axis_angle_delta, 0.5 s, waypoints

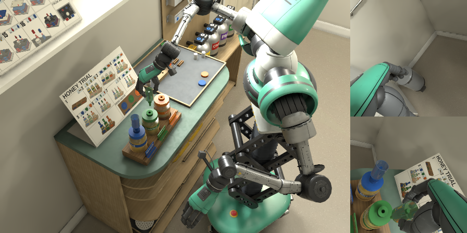R 517 -59 1061, 0 0 -100, 98 21 0, 28, tips 15 24 124, 24 66 126, 6 67 125, -10 43 56, -22 42 51. L 350 455 970, -1 1 -100, -82 -57 0, 96, tips 15 12 123, 21 -106 124, 4 -106 125, -12 -107 122, -28 -104 102. Base. Camera 448 1001 2083, -3 -67 -74, -100 5 -1

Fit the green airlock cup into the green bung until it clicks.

right position: 0.4 2.4 -0.7; rotation: 0.24 -0.26 0.94 1.0; gripper: 1.3; thumb: 0.2 2.3 -0.6; index: -0.2 -1.2 -0.4; middle: 0.0 -0.9 -0.3; ring: 0.0 0.0 0.0; little: 0.1 -0.1 0.1
left position: 0.0 0.0 0.0
base: 0.0 0.0 0.0
